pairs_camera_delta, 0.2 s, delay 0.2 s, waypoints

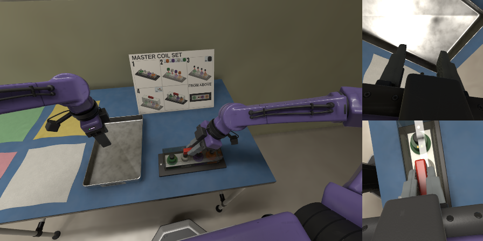R 39 110 560, -56 59 58, -14 -76 64, 16. L -273 58 527, 0 64 77, 46 68 -57, 51. Base. Head -12 50. Camera 604, 0 -64 -77

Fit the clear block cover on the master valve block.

R: position x=+0 y=+1 z=+2 rotation rx=+0.0 ry=+0.2 rz=-0.2 grip=+18 | L: position x=+0 y=+0 z=+0 | base forward=+0 left=+0 turn_left=+0.0
